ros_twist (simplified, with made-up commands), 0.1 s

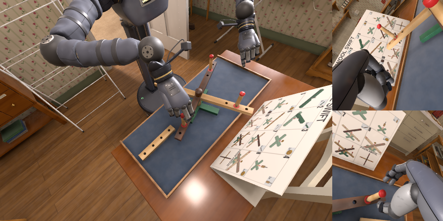R 634 -299 214, 4 2 -100, 97 -22 4, 42, tips 14 19 124, 24 75 125, 6 76 125, -10 40 62, -21 39 57. L 629 100 141, 38 -8 -92, -55 78 -30, 0, tips 21 -44 80, 18 -48 124, 6 -44 75, -10 -40 67, -22 -39 60. Base. Camera 835 -472 659, -47 26 -85, 66 73 -14

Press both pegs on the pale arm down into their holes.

right_twist: {linear: {x: 0.000, y: 0.000, z: 0.000}, angular: {x: 0.00, y: 0.00, z: 0.00}}
right_gripper: {position: 0.042}
right_thumb: {thumb_x: 0.000, thumb_y: 0.000, thumb_z: 0.000}
right_index: {index_x: 0.000, index_y: 0.000, index_z: 0.000}
right_middle: {middle_x: 0.000, middle_y: 0.000, middle_z: 0.000}
right_ring: {ring_x: 0.000, ring_y: 0.003, ring_z: 0.021}
right_little: {little_x: 0.004, little_y: -0.009, little_z: 0.012}
left_twist: {linear: {x: 0.000, y: 0.000, z: 0.000}, angular: {x: 0.00, y: 0.00, z: 0.00}}
left_gripper: {position: 0.000}
left_thumb: {thumb_x: 0.000, thumb_y: 0.000, thumb_z: 0.000}
left_index: {index_x: 0.000, index_y: 0.000, index_z: 0.000}
left_middle: {middle_x: 0.000, middle_y: 0.000, middle_z: 0.000}
left_ring: {ring_x: 0.000, ring_y: 0.000, ring_z: 0.000}
left_little: {little_x: 0.000, little_y: 0.000, little_z: 0.000}
cmd_vel: {linear: {x: 0.000, y: 0.000}, angular: {z: 0.00}}
